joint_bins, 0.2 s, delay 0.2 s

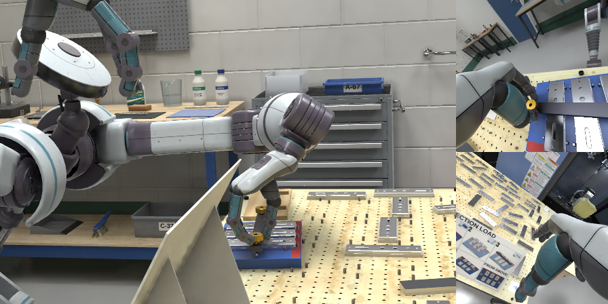R joints 32 116 32 52 112 -92 -22, 562 -810 443, 0 0 -100, 100 0 0, 119, tips 21 -14 152, 30 130 154, 6 130 155. L joints 128 4 -78 73 124 -90 -71, 661 -235 71, 0 -2 -100, 81 59 -1, 19, tips 20 -39 153, 34 -77 154, 8 -79 154. Torso joints 273. Camera 945 -1650 521, -22 96 -19, 97 22 -6

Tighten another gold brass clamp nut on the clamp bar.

127 128 128 128 128 128 128 255 128 128 128 128 128 128 128 128 128 132 124 122 121 132 121 113 10 128 128 128 128 128 128 128 128 128 128
